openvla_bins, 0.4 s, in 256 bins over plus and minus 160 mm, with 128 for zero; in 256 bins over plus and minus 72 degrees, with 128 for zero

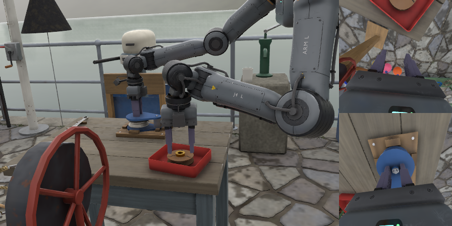R -137 -2 1410, 6 95 30, 21 -31 93, 27. L 32 98 923, 6 95 31, 100 -4 -6, 50. Base. Camera 507, -6 -95 -30

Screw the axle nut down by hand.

128 128 128 128 127 128 0 128 128 128 128 128 128 137 128 128 128
